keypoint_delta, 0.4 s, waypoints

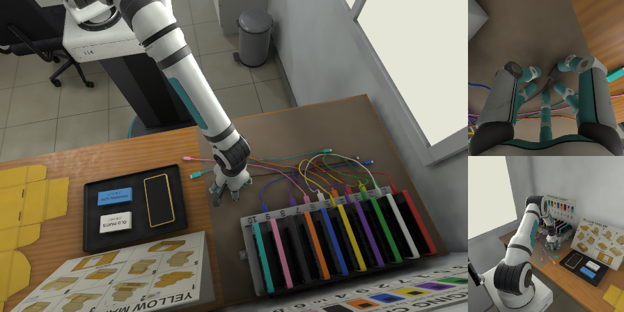R -23 761 221, -3 100 -3, -23 2 97, 36, tips 0 -28 146, 41 -12 146, 14 19 147, -16 22 147, -25 -8 147. Base. Camera 1599, -2 92 39, 100 2 0

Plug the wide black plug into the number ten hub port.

R502507502494500514499499488t500506500i500499501m495494500r505494500l508503500 B500500500
